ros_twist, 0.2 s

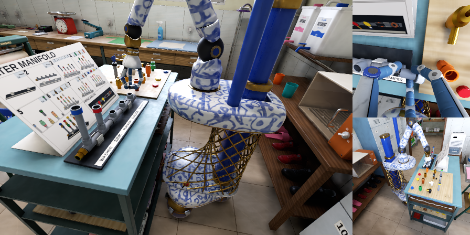R 422 30 880, 8 15 -99, -45 -88 -17, 27, tips 0 -31 147, 8 3 146, -23 8 148. Base. Camera 99 754 1235, 9 -81 -58, -99 -16 6

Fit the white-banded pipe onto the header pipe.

twist: {linear: {x: -0.060, y: -0.188, z: 0.112}, angular: {x: -0.14, y: 0.08, z: 0.00}}
gripper: {position: 0.012}
thumb: {thumb_x: 0.000, thumb_y: 0.000, thumb_z: 0.000}
index: {index_x: 0.000, index_y: 0.000, index_z: 0.000}
middle: {middle_x: 0.000, middle_y: 0.000, middle_z: 0.000}
cmd_vel: {linear: {x: 0.000, y: 0.000}, angular: {z: 0.00}}
